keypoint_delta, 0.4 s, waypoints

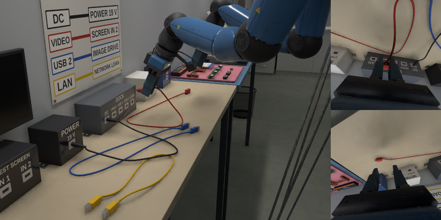R 117 257 1276, -33 92 20, -51 0 -86, 40. L -56 292 1039, -41 90 14, -32 0 -95, 19. Base. Camera 389, 0 33 95, 100 0 0

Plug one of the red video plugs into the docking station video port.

R500499500 L467521433507500518495500483 B500500500
